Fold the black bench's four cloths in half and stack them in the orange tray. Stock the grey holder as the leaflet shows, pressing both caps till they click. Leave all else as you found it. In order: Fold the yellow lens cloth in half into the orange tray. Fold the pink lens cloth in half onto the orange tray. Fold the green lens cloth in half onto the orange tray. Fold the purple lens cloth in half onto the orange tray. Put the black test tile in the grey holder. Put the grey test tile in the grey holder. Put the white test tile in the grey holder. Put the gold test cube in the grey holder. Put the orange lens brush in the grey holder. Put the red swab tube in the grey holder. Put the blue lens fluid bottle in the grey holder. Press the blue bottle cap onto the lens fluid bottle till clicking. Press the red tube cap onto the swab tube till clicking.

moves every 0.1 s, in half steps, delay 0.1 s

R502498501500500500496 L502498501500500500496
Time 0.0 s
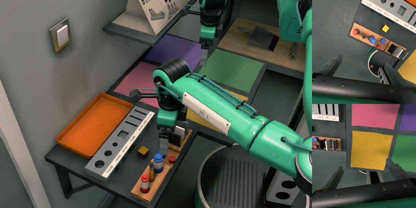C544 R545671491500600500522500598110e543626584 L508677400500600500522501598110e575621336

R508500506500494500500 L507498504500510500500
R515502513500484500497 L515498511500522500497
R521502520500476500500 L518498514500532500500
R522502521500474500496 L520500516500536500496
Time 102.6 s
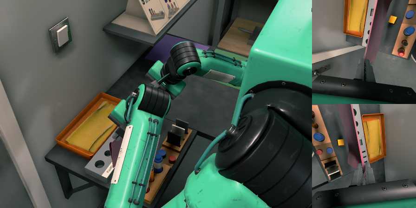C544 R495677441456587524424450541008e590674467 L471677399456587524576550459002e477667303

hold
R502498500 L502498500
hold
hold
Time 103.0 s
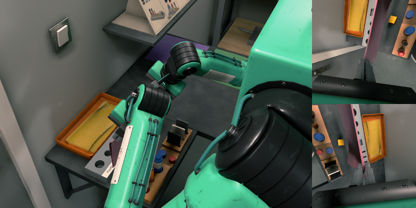C544 R495676441456587524424450541008e590675467 L471677399456587524576550458002e477667303

hold
R501502504 L500502502
R494518524 L494516524
R487534546500500498500 L487534548500500498500
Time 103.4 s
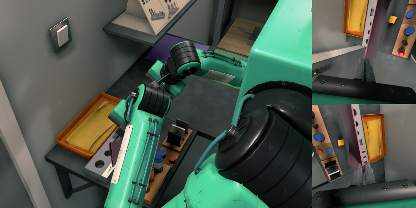C544 R494677442456587524424450541008e591674468 L471677399456587524576550459002e477667304

R482544562497500497500 L482542562
R481544564 L483544566498500499500
R480544561498502499500 L485542563498500499500
R481542556500502498500 L484540560500500498500
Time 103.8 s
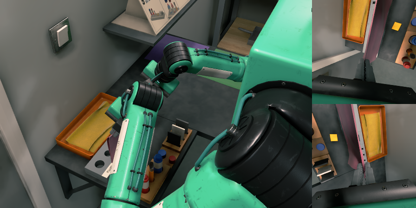C544 R490686455458588523423452542008e595671473 L467686412458588522577548458002e478668314

R480534546500500498500 L481534548500502498500
R480526536500500498500 L480528536499502496500
R477522530500500498500 L478524530
R476522528500500498500 L478524530500500498500
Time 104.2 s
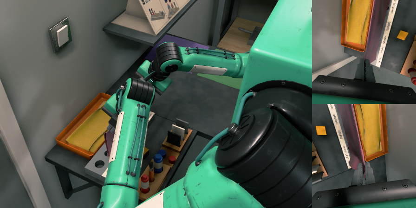C544 R486693463459589522422454543008e595670475 L463693421459589522578546457002e478668320

R478522528498500499500 L478524530500500498500
R480522528497500497500 L478522528500500498500
R477516524 L477516522500500498500
R475510516 L475510516
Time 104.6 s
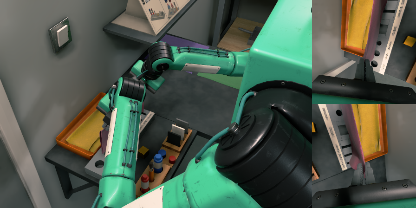C544 R481698470461590521421456543008e592669476 L458698428461590521579544457002e478667325

R472508513 L472508513
R472508511 L472508513
R474508512 L474508512
R474508512 L474508512
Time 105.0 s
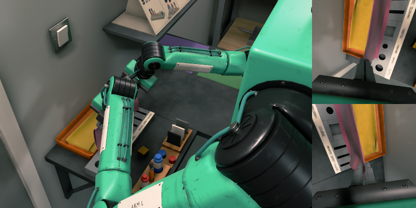C544 R475701473462590521421457543008e587669476 L452701432462590521579544456002e477665328

R474514512 L474514512
R474520512 L472520513
R472522513 L472524513
R474524512 L474524512
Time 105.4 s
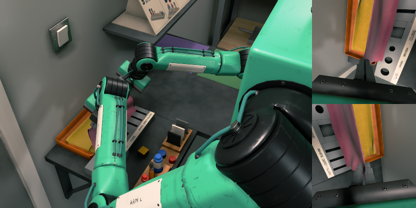C544 R469704477462590521421457543008e582668476 L446704435462590521579544457002e476664331

R476526512 L476526512
R480528511 L480528509500500500500
R482530509500500498500 L482530509500500498500
R482530509 L482530509
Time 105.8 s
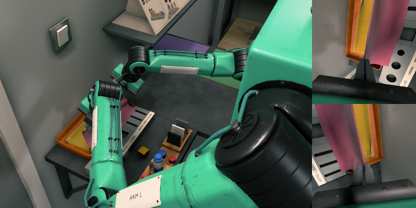C544 R464710480462590521421457543008e578668475 L441710438462590520579543457002e476663334

R482526509500500498500 L482526509500500498500
R485522508 L483522508
R485518506 L487520505
R487518507 L487520505500500498500
